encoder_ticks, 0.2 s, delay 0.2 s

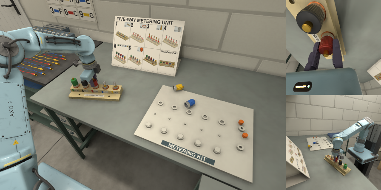R joints -45 46 -40 86 12 71 56, 595 213 74, 0 0 -100, 98 22 0, 28. Torso joints 445. Base. Camera 118 -313 599, 63 33 -70, 42 -91 -5
1533,2568,1595,3024,2188,2851,2682,28,445,0,0,2048

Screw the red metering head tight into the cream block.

1452,2630,1413,3044,2311,2928,3136,20,446,0,0,2048
